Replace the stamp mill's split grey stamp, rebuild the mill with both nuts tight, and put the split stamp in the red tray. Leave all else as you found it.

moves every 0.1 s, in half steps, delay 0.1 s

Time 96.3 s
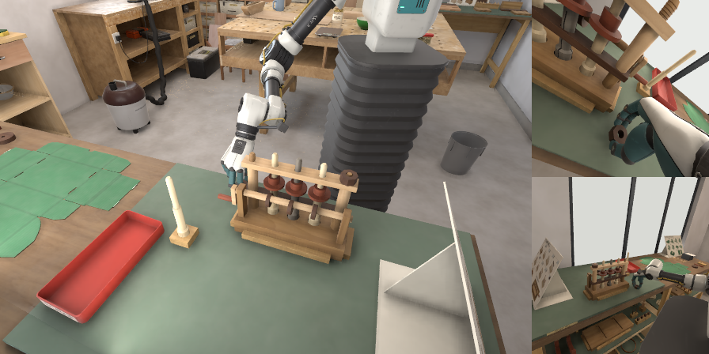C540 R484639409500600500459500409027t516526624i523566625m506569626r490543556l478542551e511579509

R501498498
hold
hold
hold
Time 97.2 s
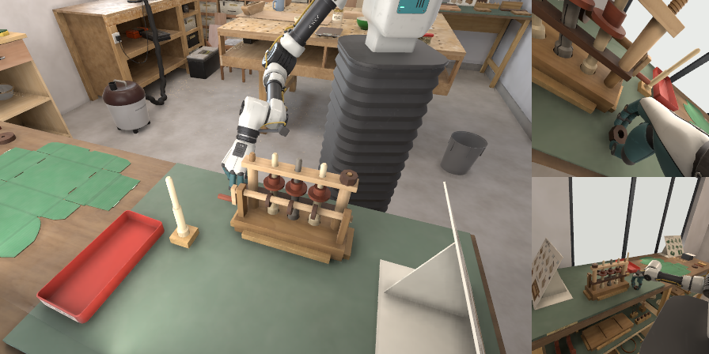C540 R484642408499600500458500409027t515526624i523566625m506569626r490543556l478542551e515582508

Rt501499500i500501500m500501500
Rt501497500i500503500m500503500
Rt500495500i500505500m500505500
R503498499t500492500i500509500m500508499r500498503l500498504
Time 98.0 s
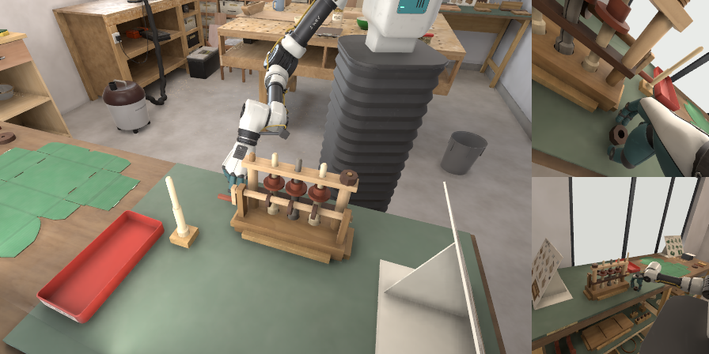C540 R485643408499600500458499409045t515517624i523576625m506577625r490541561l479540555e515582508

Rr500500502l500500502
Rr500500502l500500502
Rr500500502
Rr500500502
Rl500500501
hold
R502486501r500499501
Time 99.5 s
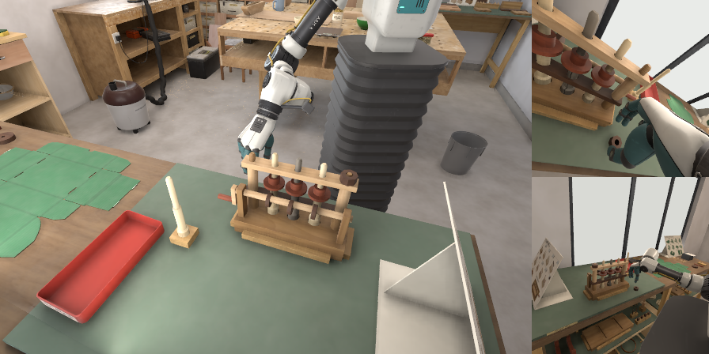C540 R503613404499600500437499422045t515517624i523576625m506577625r490540566l478539560e520585503

R587410481501534498500
R587410481500534500500
R589412482502534501500
R589410480503534499500
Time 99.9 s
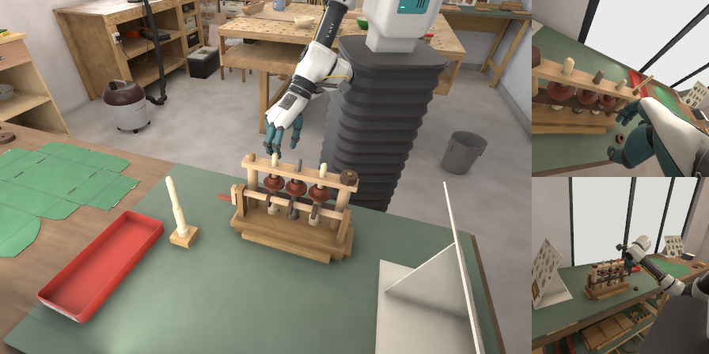C540 R517598401499600499422499437045t515517624i523576625m506577625r490540566l478539560e545593484

R591410476503534499500
R588420462501534498500
R585436439501536498500
R575460417500536500500
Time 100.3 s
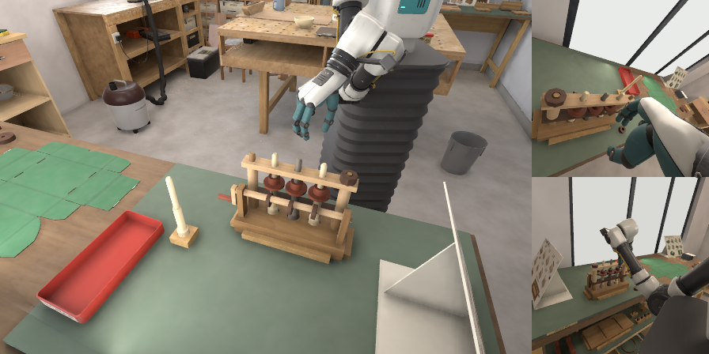C540 R534583394500600500410500457045t515517624i523576625m506577625r490540566l478539560e571586463

R559486399502532501500
R543508397500526500500
R530516402500522500500
R524516421498518499500
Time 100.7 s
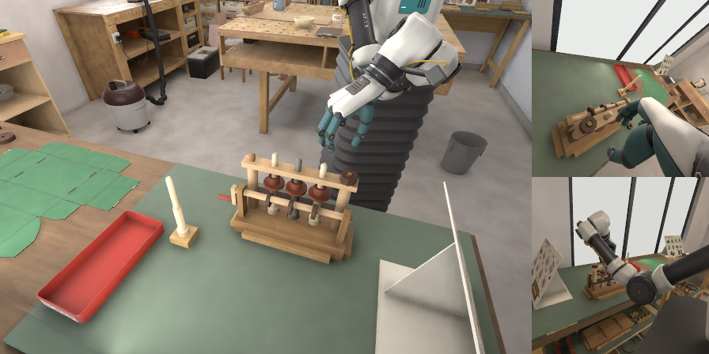C540 R543583373500600501403500476045t515517624i523576625m506577625r490540566l478539560e578573449

R517512442498514499500
R513506466498508499500
R506500487
hold
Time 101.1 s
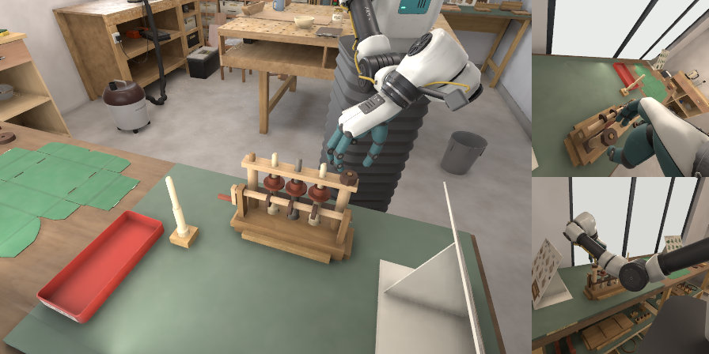C540 R546585365500600501401500483045t515517624i523576625m506577625r490540566l478539560e578567443

hold
hold
hold
hold
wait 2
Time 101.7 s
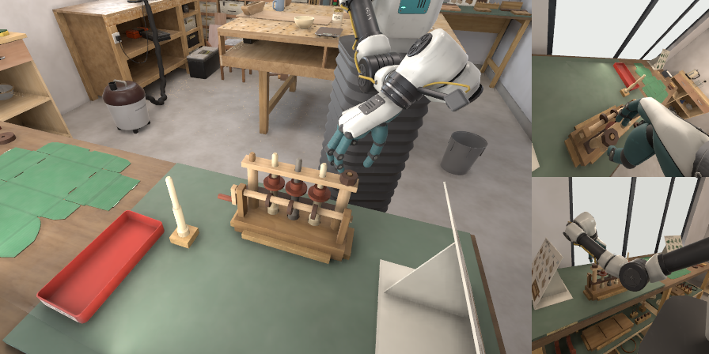C540 R545585365500600500402500483045t515517624i523576625m506577625r490540566l478539560e578567443

hold
R503496503
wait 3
R505514504
R505532504500502500500
R505540504
R502534501t500506500i500495500m500495500
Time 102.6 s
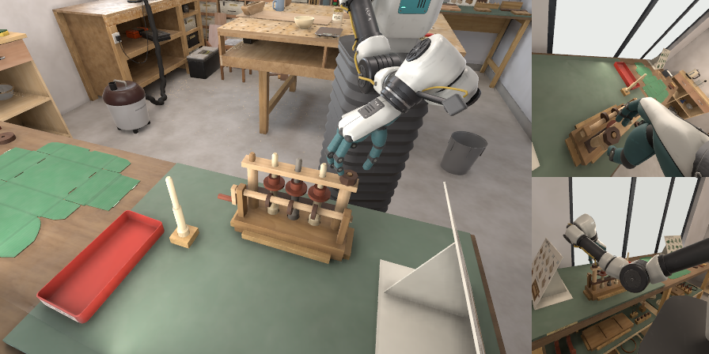C540 R546590365500600501401500483045t515517624i523576625m506577625r490540566l478539560e578569445

R502520501497502501500t500503500i500500501m500499500
Rt501514498i500494500m500494499r500501498l501500498
Rt500503500i500496500m500496500r500501500l501500500
R503496503500500500500t499502501i500495500m500496501
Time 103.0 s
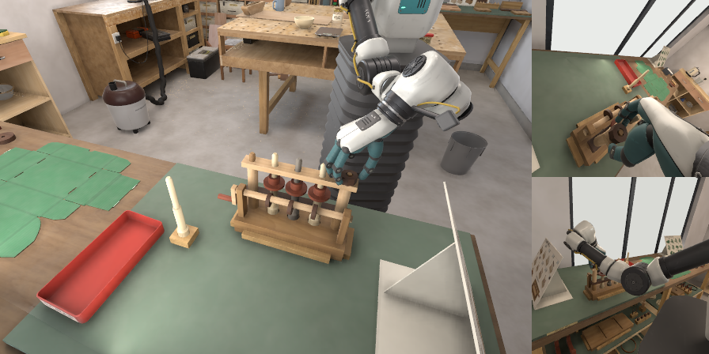C540 R546594365500600500401500484031t516526623i523571625m506572624r490541565l479539559e578570446

Rt499495501i500496500m500502501r500500501
Rt500504499i500498499m500498499
Rt501518495i499491498m500491497r500500498l500500498
Rt503531490i498486496m500485495r500500497
Rt503530488i498484495m500484494l500500497
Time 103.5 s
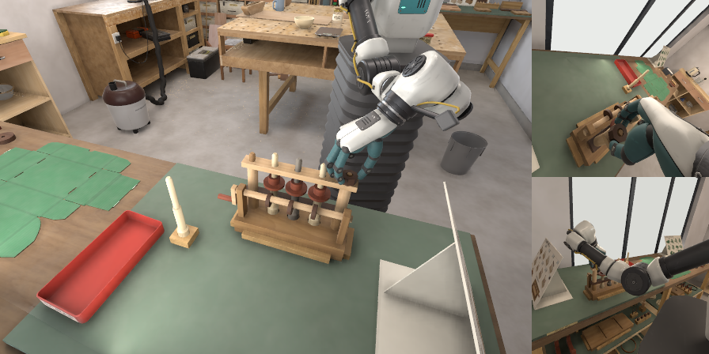C540 R546594365500600500401500484027t515528623i524569625m506571625r490541565l479539559e578570446

Rt502523492i498486496m499486495r500500497
Rt502519494i499488497m499488496r500500497l501501498
Rl501501498
Rt502522493i498487497m500486496r500500497l501501498
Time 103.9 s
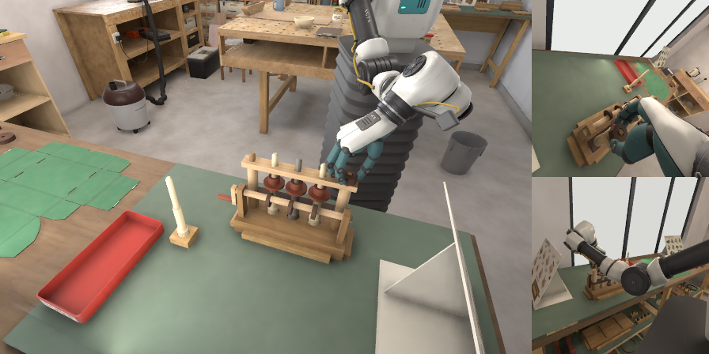C540 R546594365500600500401500484026t515529623i524568625m506571625r490541561l479540555e578570446

Rt502524491i498486496m500485495l500500498
Rt503527490i498484495m500483494r500500497l500500498
R503496503500482500500t502525491i498485496m500485495l500500498
R503496503500450500500t502523492i498486496r499501498l500500498
R503496503500418500500t501522493i498488497m499486496l500501498
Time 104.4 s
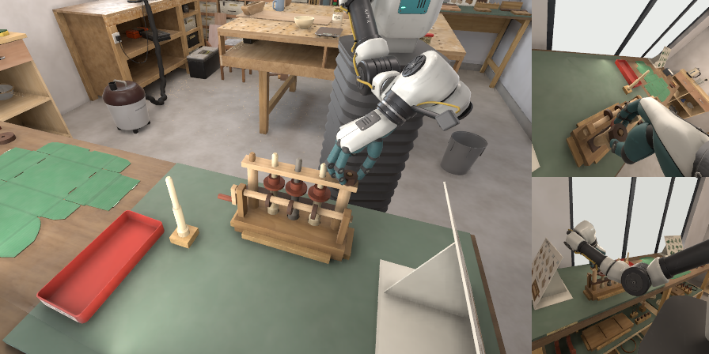C540 R546594365500600500403500476025t516528624i524567625m506570625r491540558l479540553e578573448

R502496505500398500500t501521493m499487496
R500496504500388500500t501520494i498489497m500488496r500501499l500501499
R500496504499382502500t501516496i498491498m501490497
R501496503497380501500t500517495r500501499
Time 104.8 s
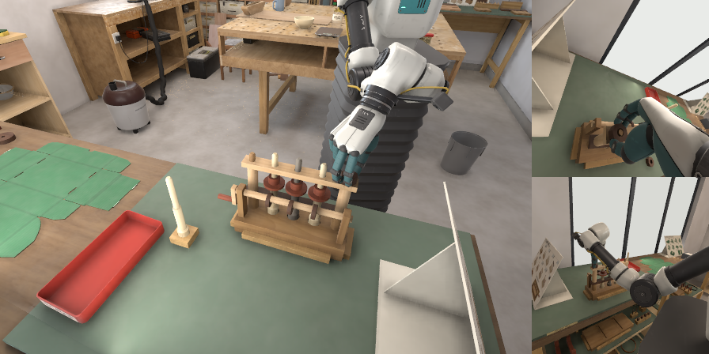C540 R546593366500600501441501419026t516528624i524567625m506570625r490542557l478542551e571581456

R501496503498380499500t500516495r500502499
R501496503500382500500t500515496i499493498m500492497
R499496502500380500500
R500496500501378498500t500516495
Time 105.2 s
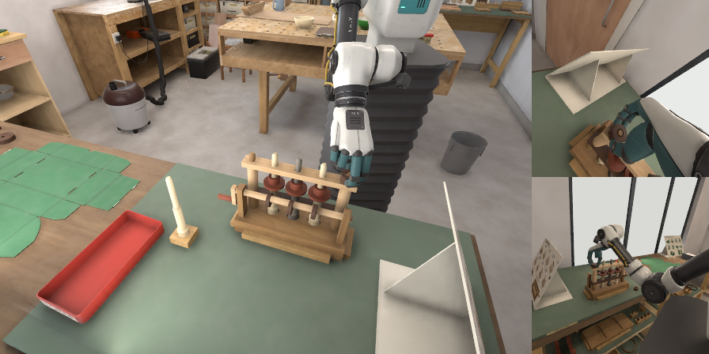C540 R546593366499600500519500402026t516527624i524567625m506569625r490543556l478542551e552581457

R500496500501382498500t500518495i498492498m500491497
R500496500501386498500t500519494
R500496500499398497500t500521494i498491498m500490497
R501496498499422497500t499512497i499495499m500495499
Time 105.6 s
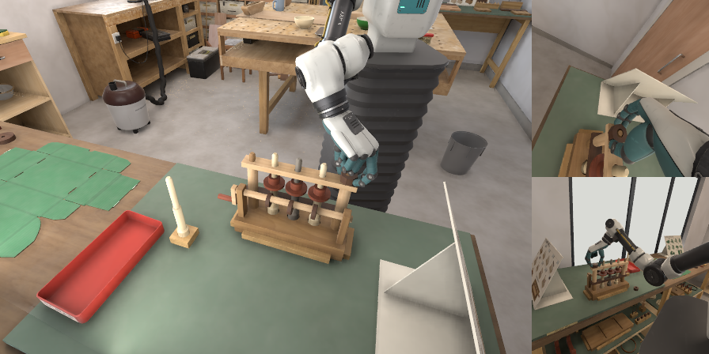C540 R545593366499600500583501445026t517527624i524567625m506568625r490543556l478542551e542569447

R503496499501456498500t499501500i500499500m500499500
Rt499498500i500502500m500502500
R502496501500502500500t498496500i500504500m500505500
R501496503500522500500t498494500i500508500m500508500r500499502l500499501
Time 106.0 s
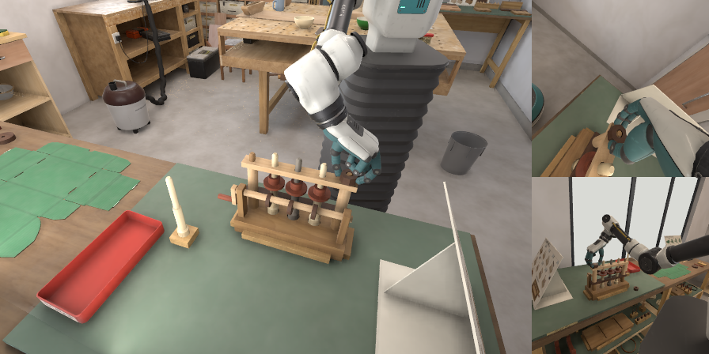C540 R545593366500600500595500470030t518524624i524568625m506569625r490543556l478542551e542564444

R501498503500550500500t497494500m500505500r500498504l500499504
R502498505502580501500t498496500r500496505l500499503
R503496503500604500500t499499500r500498506l501499505
R505496502500616500500r500500504l500500503
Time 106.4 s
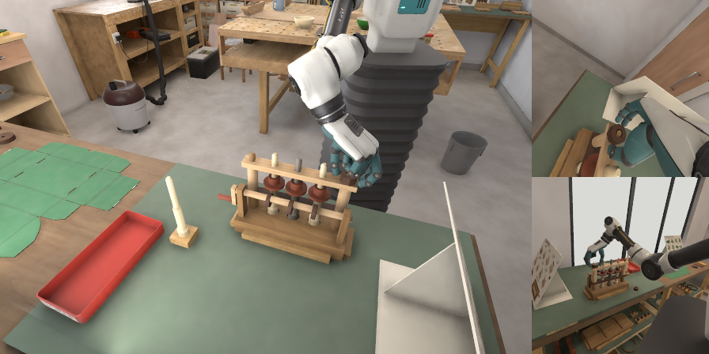C540 R545593366500600500576501435043t515518624i524575625m506575625r490540560l478540554e543574452

R505496502500622500500r500500504l500500503
R505498502500622500500l500500502
R504498500500620500500r500500502
R503498499499618502500r500500502
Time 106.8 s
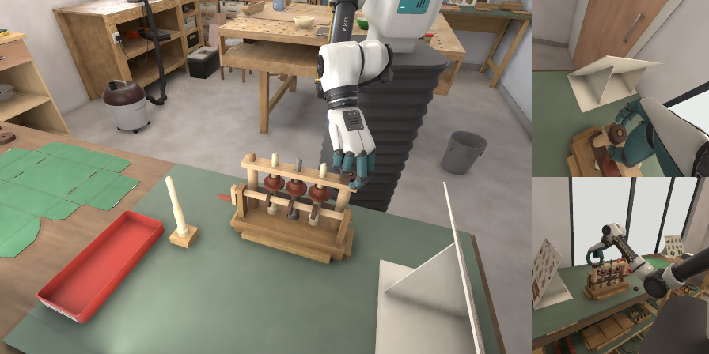C540 R546593366501600500504500400042t515518624i524575625m506575625r490540565l478540558e560582458

R503498499501622503500l500500501
R504496500503626503500
R504496500504624502500
R504496500502622501500l501499501
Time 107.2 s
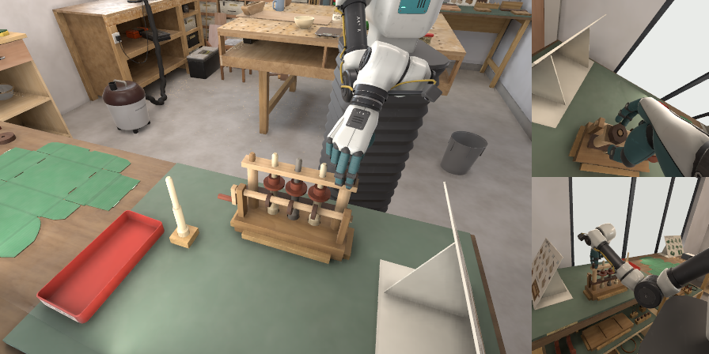C540 R546593366501600500428501430042t515518624i524575625m506575625r490540566l478540559e576578453

R503496499501620503500
R502496501501618503500t500505500i500495500m500496500
R502494501502606501500m500495500
R501494503502592501500t500505500i500495500
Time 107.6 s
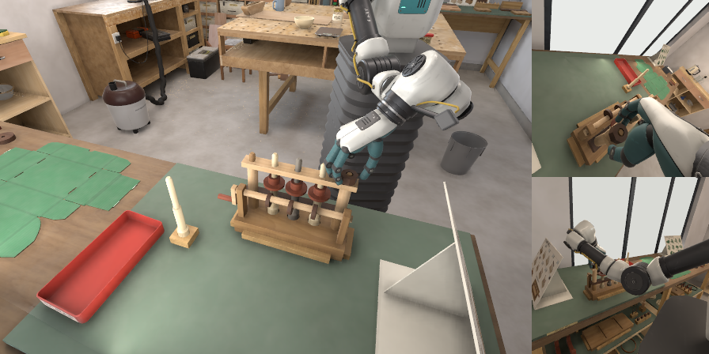C540 R546594365500600499400500504038t515520624i524573625m506574625r490540566l479539560e577563440

R501494503502560501500t500504500i500495500m500501500
R503496503500528500500t500504500m500501500
R503496503t500503499i500498499m500497499r500500499
R503496503500498500500t501512497i499494498m500492498r500500498l500500498
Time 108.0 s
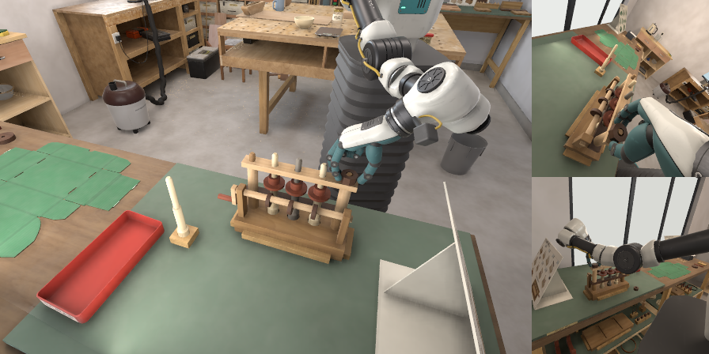C540 R546593365500600500408500540030t515526624i524569626m506573625r490540566l479539560e576555435

R503496503500468500500t502523492i498488496m499486495r500500497
R505496502500436500500t503531488i497483495m499483494r500500497l501500497
R505494504500408500500t501523492i498487497m500487496r500500497
R505494504499390502500i498486497m500487496r500500497l501501497
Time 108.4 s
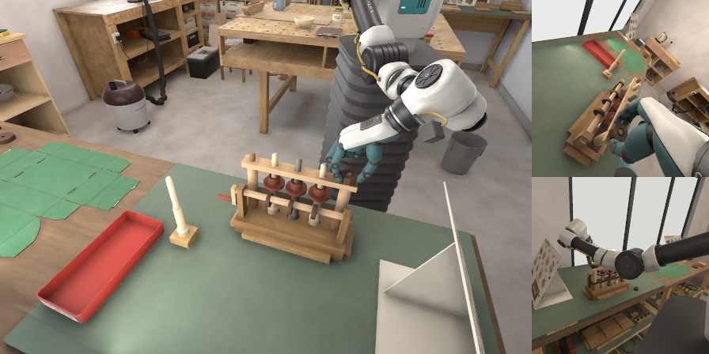C540 R546593365501600500401501513025t516529623i524568625m505570625r490540563l479539557e578565442

R502494505499382502500t501526490i498484496m500485495r500500497
R502496505499378502500r500500497l500500498
R500496504498374499500t500523492i498486496m500487496r500500497l500500498
R500496504498374499500t500521493i499488496m500489496l500500498
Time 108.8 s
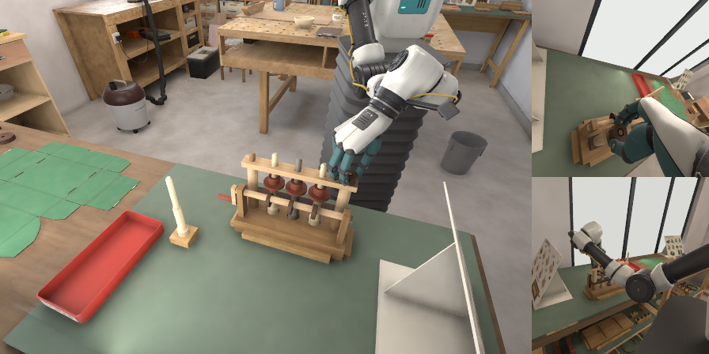C540 R546593366500600501422501437025t516529624i524568625m506570625r491540560l479540554e575579454

R501494503497374501500t499518494i499490497m500490497r500501498l500501498
R501494503499378502500t499516495i499491497m500491497
R500494500500380500500t499514496i499493498m500492498r499501499l500501499
R500494500499380497500r499501499l500501499
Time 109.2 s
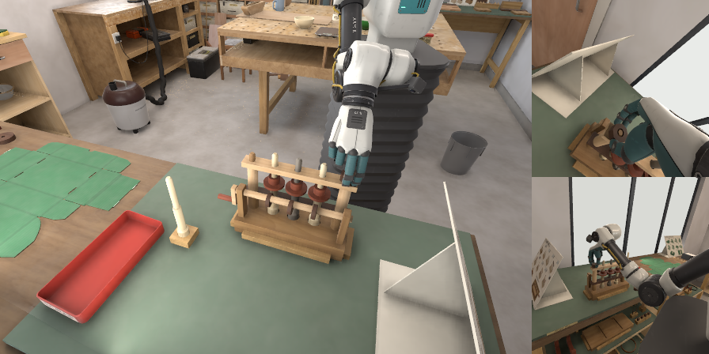C540 R546593366499600501495501400026t516528624i524567625m506569625r491540558l479541552e558582458

R500494500499380497500t499518494i499492498m500492497
R500496500499380497500t499520494m500491497r500501499l500501499
R500494500499384497500t499521494i498491498r500501499
R501494498499392497500t500523493i498491498m500490497
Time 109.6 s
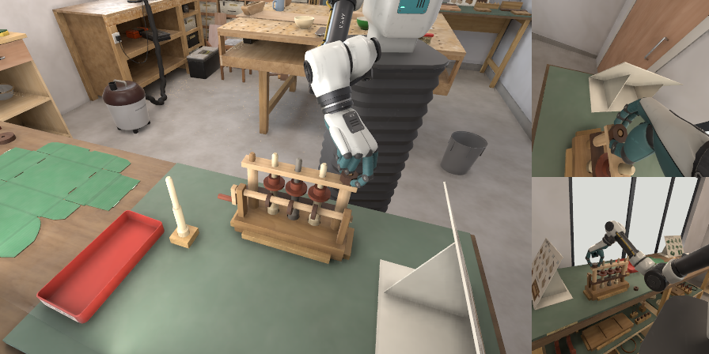C540 R545593366499600500570501429026t516527624i524567625m506569625r490541557l478542551e543572451

R501494498499416497500t499514496i499494499m500494498
R503494499499452497500t500502500i500499500m500499500
Rt499498500i500501500m500502500r500499501
R503496499500500500500t499496500i500504500m500504500
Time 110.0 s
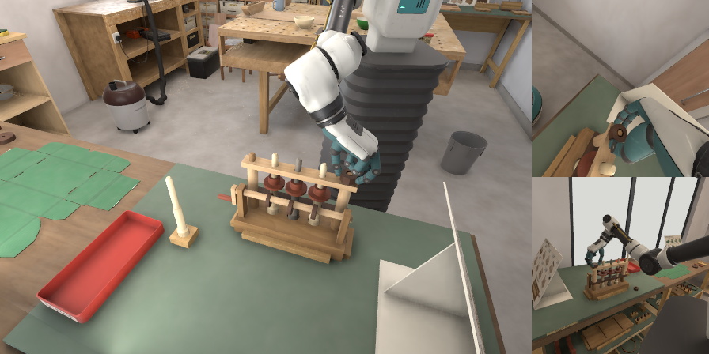C540 R545593366500600500595500469028t517526624i524567625m505569625r490542556l478542551e542564444

R502496501500518500500t498494500i500507500m500507500r500499502l500499501
R502496501500548500500t498494500i500507500m500505500l500498503
R503496503500578500500t498495500r500499506l501498506
R505496504500600500500t499498500m501500500r500499504l500499503
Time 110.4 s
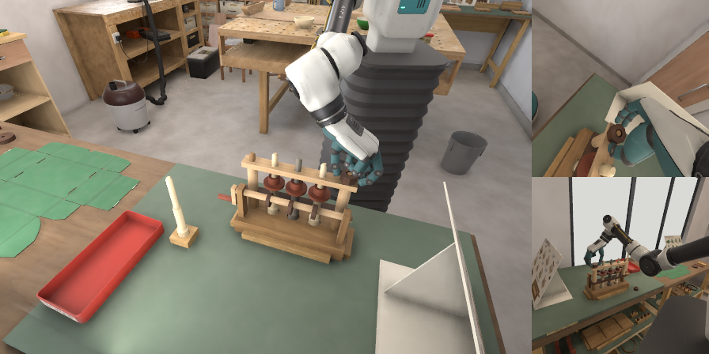C540 R545593365500600500583500444042t515519624i524575625m506575625r490540559l478540554e542570449

R505496504500616500500m501500500r500500503l500500502
R505496502500622500500r500500502l500500502
R506498501500622500500r500500502
R504498500500618500500r500500502
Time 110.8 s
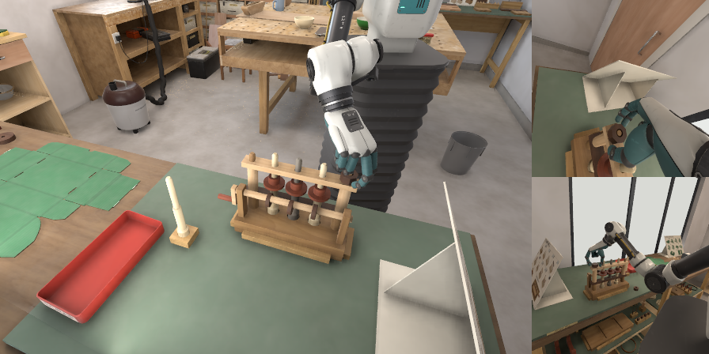C540 R545593366500600500526500403043t515518624i524575625m506575625r490540563l478540557e555581457

R504498500500616500500r500500502l500500502
R502498501501622503500r500500502
R504496500501626503500
R504496500501624503500
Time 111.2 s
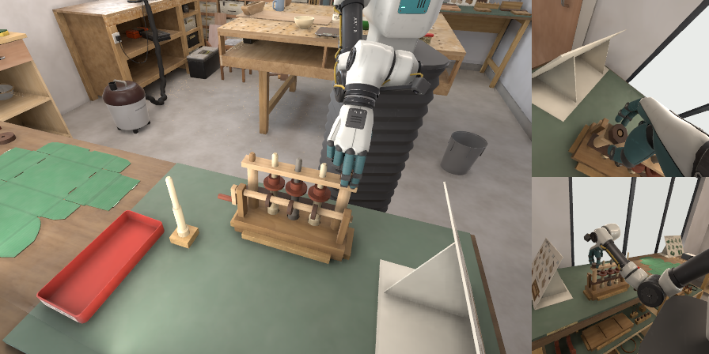C540 R546593366501600499438500422042t515518624i524575625m507575625r490540565l478540559e573580455

R504496500502622501500l501499501
R503496499504620502500
R501496498504618502500t500504500i500497500m500497500
R502496501502610501500t500505500i500495500m500495500
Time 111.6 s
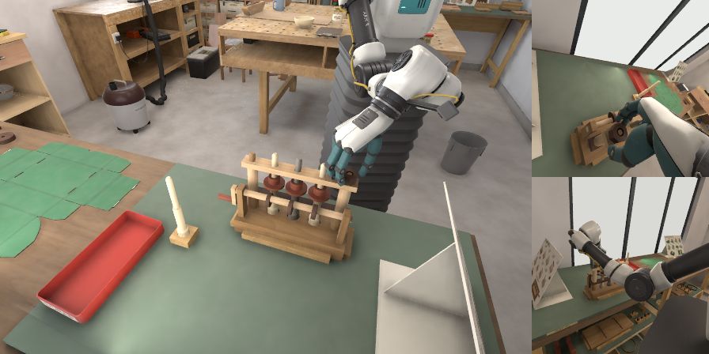C540 R546593365501600500401501483042t515518624i524575625m507575625r490540566l479539560e578568444

R501494503501596503500t500505500
R501494503499564502500t500504500i500495500m499500500
R501494503500528500500t500504500i500495500m500501500
R503496503t500504500
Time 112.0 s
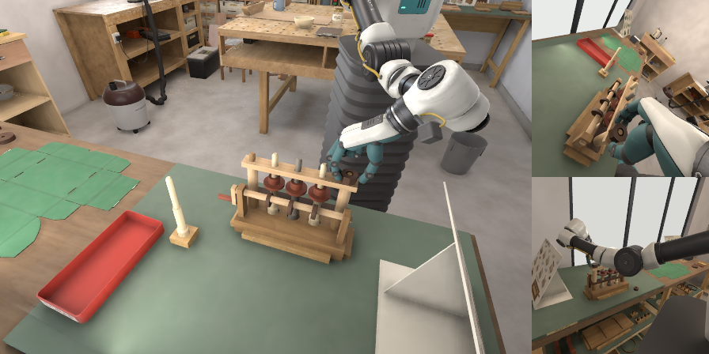C540 R546593365500600500408500538033t515524624i524570625m506573625r490540566l479539560e576555435

Rt500505499i499498499m500496499l500500499
R504496502500500500500t501515496i498493498m500491498r500501498l500500498
Rt502520494i498489497m499488497r500500497l501500497
R503496503
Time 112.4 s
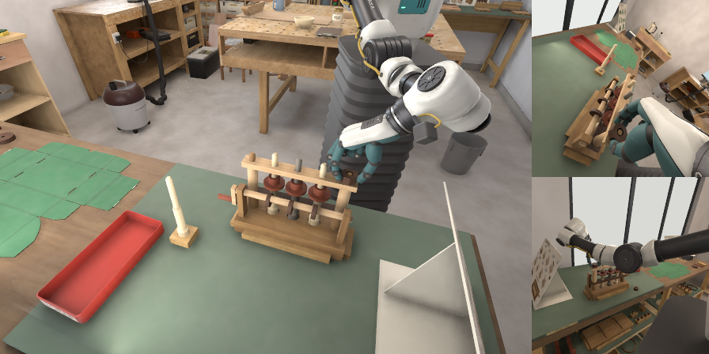C540 R546593365500600500408500539027t515528624i524569625m506571625r490540564l479539558e576554435

Rt502519494i498489497m500489496r500500497l501501497
Rt502521493i498488497m500489496r500500497
R503496503500488500500t502524491i498487496m500487495l500500498
R503496503500458500500t502526490i498484495m500485495r500500497l500500498
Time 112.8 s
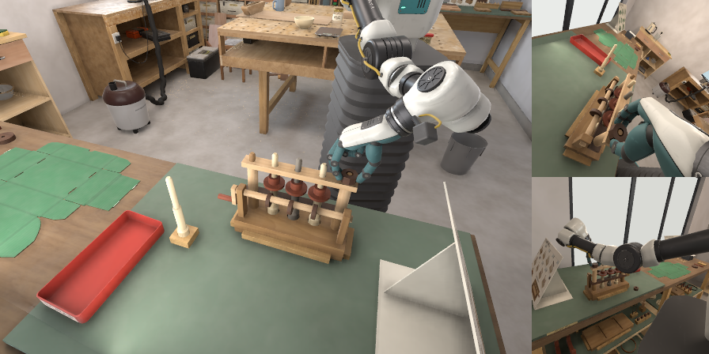C540 R545593365500600500408500538026t515528624i524568625m506570625r490540561l479540555e576556435

R503498503500424500500t501524492i498485496m500486496l500500498
R502498505500400500500t500516495i499489497m500490497r500501497l500501498
R502498505500388500500t500518494m500489496l500501498
R502498505499382502500
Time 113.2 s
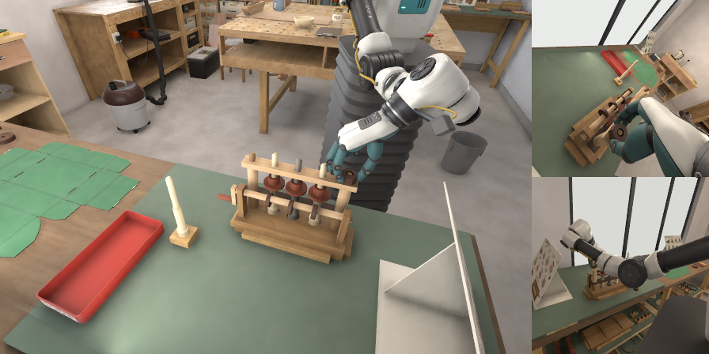C540 R546593365501600500401501486026t516528624i524567625m506570625r491540558l479540553e578571446

R500498504497376501500t500518495i498490498m500490497r499501499l500501499
R500496504498374499500
R500496504500372500500t500519494l500501499
R501498503499376502500r500501499
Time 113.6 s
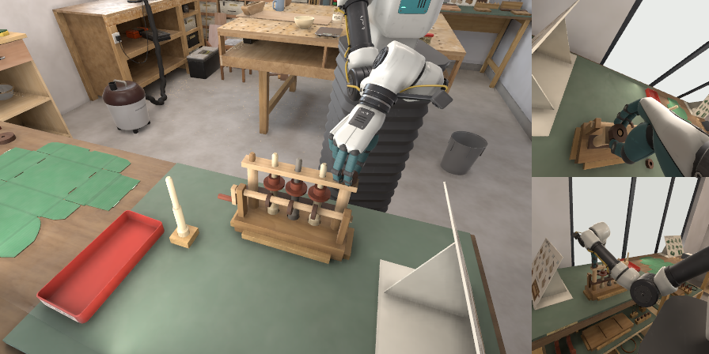C540 R546593366500600501454501411026t516527624i524567625m507569625r490541557l478541551e570581456

R499498502498380499500t499517495i499491497m499491497
R499496502498382499500t499516496i499492498m499492498r500502499
R499496502501380498500
R500498500501380498500
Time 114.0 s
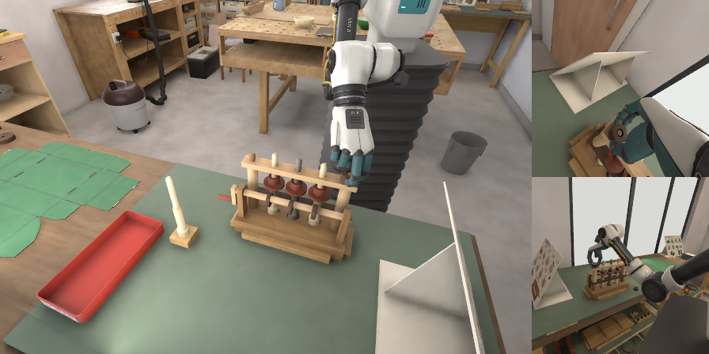C540 R545593366499600500524500403026t516527624i524567625m506569625r490543556l478542551e551580457

R498498499501378498500
R498498499499386497500t499515496i499493499m501494498
R498496499499400497500t498513496i499494498
R500496500501432498500t499506498i500497499m500498499
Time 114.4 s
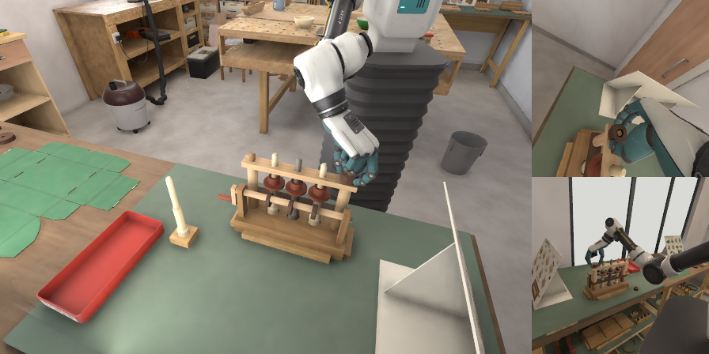C540 R545593366499600500586501450027t516526624i524567626m506569625r490543556l478542551e542567446

R500498500501468498500t500499500i500500499m499500500
Rt500497500i500502500m499502500
R500496500500504500500t499496500i500505500m499505500
R501496503500530500500t498493500i499508500m500508500r500499502l500499501
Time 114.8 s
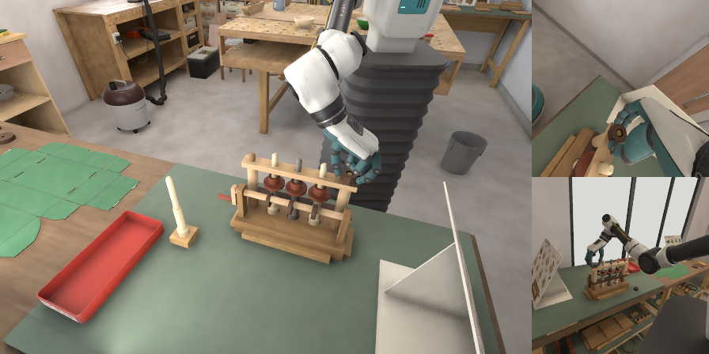C540 R545593366500600500595500470031t517524624i524569625m506570625r490543556l478542551e542564444

R503496503500560500500i499508500m501505500r500500504l501498505
R504498506500590500500t499497500i499504500m501502500r500499504l500499504
R505496504500608500500r500497504l500499503
R505496502501616498500i500499500r500498505l501498503
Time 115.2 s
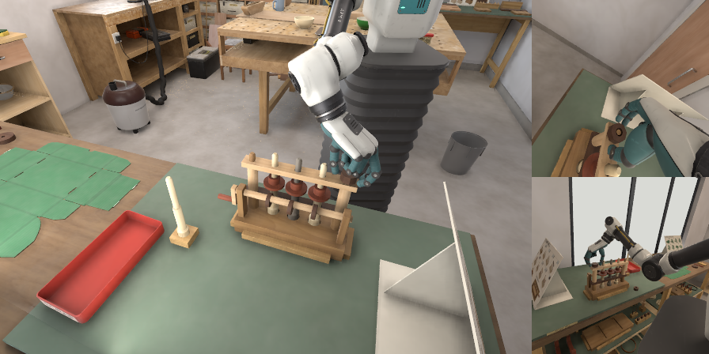C540 R545593366499600500572500431043t515518624i523576625m506576625r490542560l478540555e544575453

R506496501500620500500l501498503
R504498500500620500500r500500504
R504498500500622500500l500500502
R504498500501622503500
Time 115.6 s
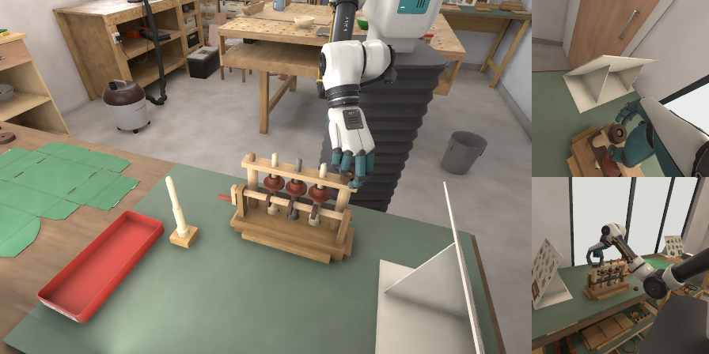C540 R545593366501600500488500401043t515518624i523576625m506576625r490540565l479538558e561582458

R504498500501624503500l500501501
R504496500501624503500l500501501
R503496499502626501500
R503496499502626501500
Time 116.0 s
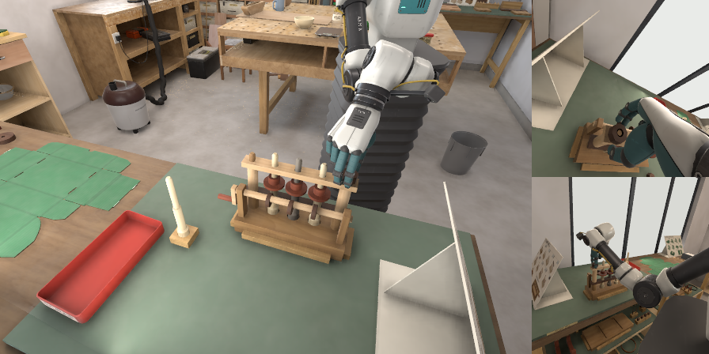C540 R545593366501600499424501435043t515518624i523576625m506576625r490540566l478539559e576577452

R503496499503620503500
R503496499503610503500t500504500i500496500m500495500
R502494501502600501500
R501494503500578500500t500504500i500496500m500495500
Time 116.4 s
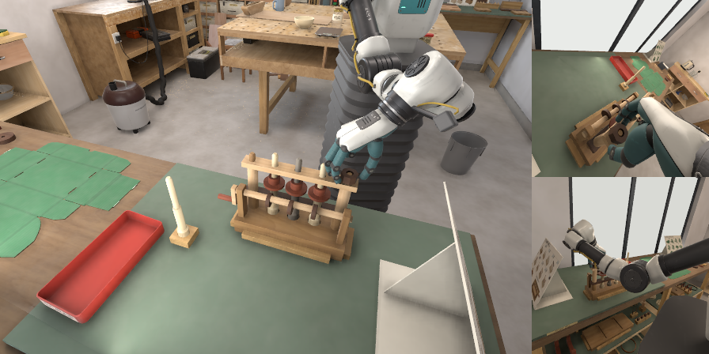C540 R546593365500600500400500509039t515520624i523574625m506573625r490540566l478539560e577562439

R500494504500544500500t500504500i500496500m500495500
Ri500496500m500499500
Rt500504500i500496500m500501500
R504496502500484500500t500499500i500501500m500499499
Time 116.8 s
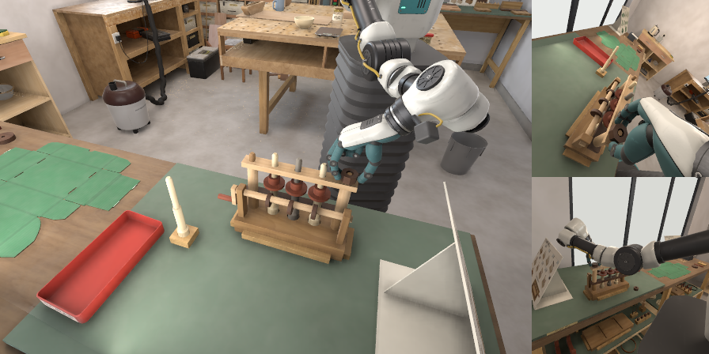C540 R545593365500600500407500536031t515524624i524569625m506571626r490540566l478539560e576556435

R504496502500454500500t500510498i499496499m500493498r500500499l501500499
R505496502500422500500t501518495i499491498m500489497r500500497l501500497
R505496504500400500500t501516496i499492498
R504496506499388502500t501519494i499490497m500488496r500500497
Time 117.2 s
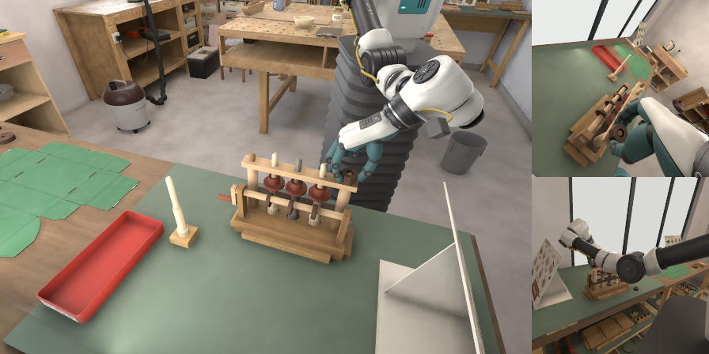C540 R546593365501600500400501500027t516527624i523568625m506570625r490540564l479539558e578568444

R502496505499382502500t501522493i499489497m499487496r500500497l501500498
R502496505499380502500t501525491i499488497m499486495l501501498
R500496504500374500500t501527490i498487496m499485494r500500497l500500498
R500496504500374500500t501526490r500500497l500500498
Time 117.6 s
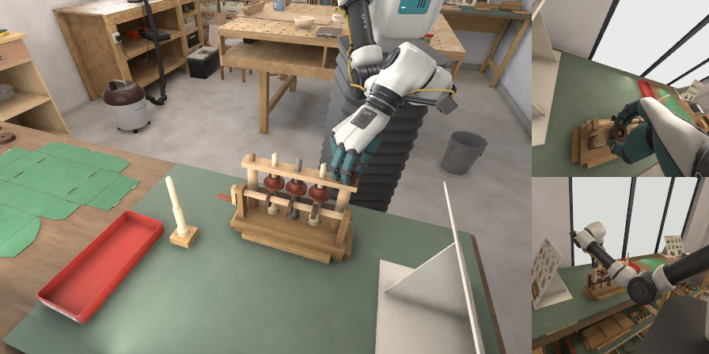C540 R546593365500600500431500428026t517528624i524567625m506569625r490540561l479540555e573580455

R498496504500378500500t500524492i498489497m500486495l500500498
R499496502498380499500t500522492m500487495r500501497l500501498
R499496502498380499500t499521493i499490497m500488496l500501498
R499496502500378500500t499519494i499492498m500490497
